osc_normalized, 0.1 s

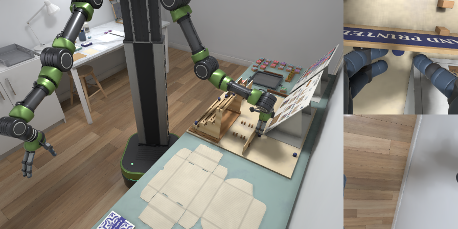R 691 -325 137, 19 -3 -98, 96 -22 19, 126, tips 0 -75 146, 12 74 147, -12 74 147. L 299 706 59, 0 0 -100, -87 50 0, 29, tips 0 24 146, 12 -22 147, -12 -23 147. Base. Camera 1291 338 914, -78 -10 -61, -11 99 -3

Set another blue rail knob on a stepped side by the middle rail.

[0.000, 0.000, 0.000, 0.000, 0.000, 0.000, -1.00, 0.000, 0.000, 0.000, 0.000, 0.000, 0.000, 0.000, 0.000, 0.000, 0.000, -0.005, -0.038, 0.000, 0.000, 0.000, 0.54, 0.000, 0.000, 0.000, 0.000, 0.000, 0.000, 0.000, 0.000, 0.000, 0.000, 0.000, 0.000]
